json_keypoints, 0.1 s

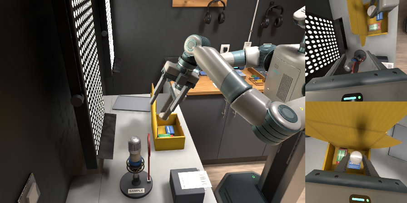R 696 -34 125, 45 0 -89, 0 -100 0, 51. L 738 172 313, 42 -5 -90, -91 -1 -42, 81. Base. Camera 853 892 754, -9 -86 -51, -100 10 1
{"right": {"points": [642.2, -33.7, 232.5, 696.0, 1.7, 125.2, 696.0, -69.5, 125.3]}, "left": {"points": [686.9, 178.2, 421.1, 691.7, 171.8, 291.1, 783.6, 172.9, 334.0]}, "base": [0.0, 0.0, 0.000]}

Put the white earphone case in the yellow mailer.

{"right": {"points": [652.5, -33.6, 197.6, 705.9, 0.9, 90.2, 706.5, -67.6, 90.3]}, "left": {"points": [687.0, 178.0, 421.2, 691.7, 171.6, 291.2, 783.7, 172.7, 334.0]}}
